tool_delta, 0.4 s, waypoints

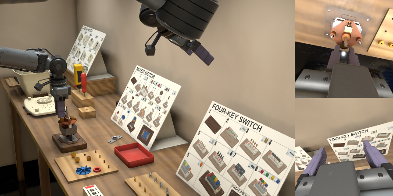R 153 243 1172, 66 65 37, 42 9 -90, 94. L -365 572 1563, -2 100 1, 48 2 -88, 22. Base. Camera 720, 0 31 95, 100 0 0

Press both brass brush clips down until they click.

R500500500 L505499455499499464512 B500500500
